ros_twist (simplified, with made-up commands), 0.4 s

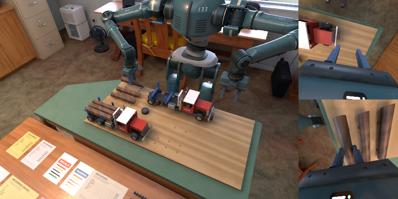R 339 -269 67, 0 0 -100, 100 1 0, 29. L 365 306 187, 0 0 -100, -1 100 0, 50. Base. Camera 1116 342 845, -61 -39 -69, -49 87 -6

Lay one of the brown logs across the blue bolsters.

right_twist: {linear: {x: 0.010, y: 0.138, z: 0.198}, angular: {x: 0.00, y: 0.00, z: 0.00}}
right_gripper: {position: 0.018}
left_twist: {linear: {x: 0.000, y: 0.000, z: 0.000}, angular: {x: 0.00, y: 0.00, z: 0.00}}
left_gripper: {position: 0.050}
cmd_vel: {linear: {x: 0.000, y: 0.000}, angular: {z: 0.000}}
